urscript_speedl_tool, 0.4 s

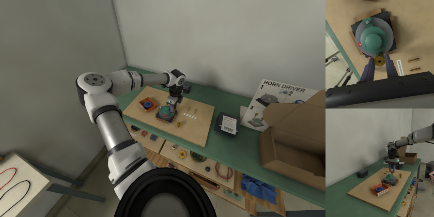R 67 552 500, -1 100 1, 51 -1 86, 26. Base. Camera 1434, 0 74 67, 100 0 0

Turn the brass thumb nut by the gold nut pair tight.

speedl(in_tool([0.000, 0.002, 0.003, 0.01, 0.00, 2.21]), a=5)
rq_move(207)
set_base([0.000, 0.000, 0.000])
